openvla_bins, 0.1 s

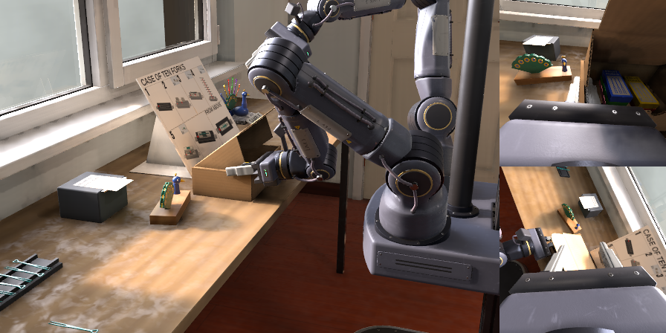R 27 -228 1474, -70 72 -5, -67 -62 41, 64. L -40 9 1472, -92 9 39, 35 -29 89, 11. Base. Camera 553, -1 -95 -32

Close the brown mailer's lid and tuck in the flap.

125 135 134 134 121 120 148 128 128 128 128 128 128 0 128 128 128
